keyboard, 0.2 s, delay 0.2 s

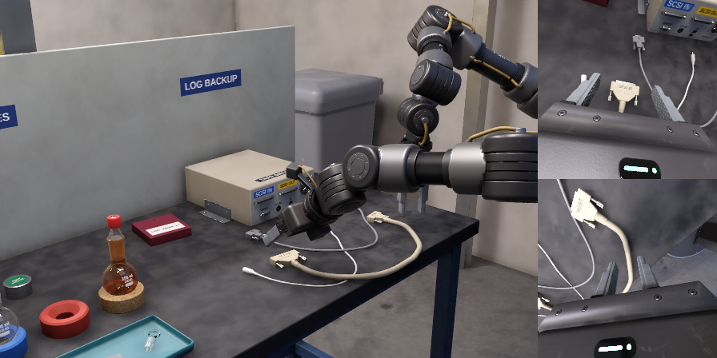R 311 509 1280, 0 100 0, 99 0 16, 34. L 32 506 1138, -43 67 60, 82 0 58, 88. Camera 575, -1 32 95, 100 2 0

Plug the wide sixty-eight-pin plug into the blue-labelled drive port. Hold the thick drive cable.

R> a1 f6 w2 L> a1 f6 w2
